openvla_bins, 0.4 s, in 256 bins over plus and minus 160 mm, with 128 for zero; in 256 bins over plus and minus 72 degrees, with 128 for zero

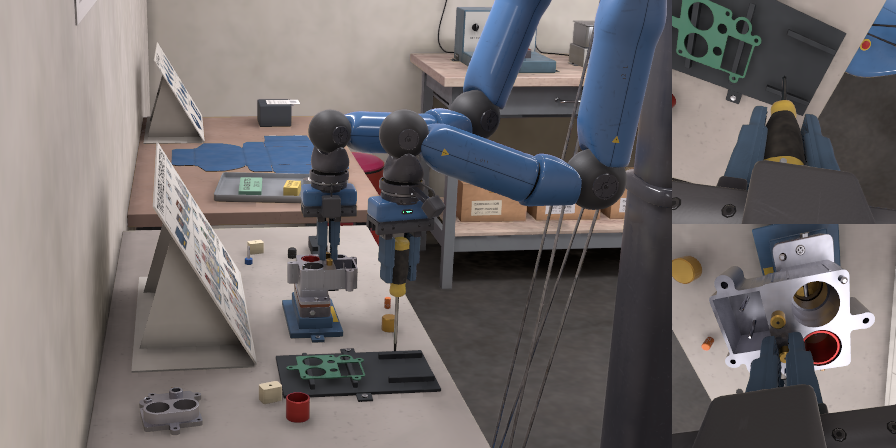R -15 51 1920, -2 95 30, -99 2 -13, 10. L 98 77 1677, -2 96 29, 94 -8 33, 29. Base. Camera 746, 2 -95 -30

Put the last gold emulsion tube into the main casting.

128 129 129 129 128 128 67 128 128 128 128 128 128 0 128 128 128
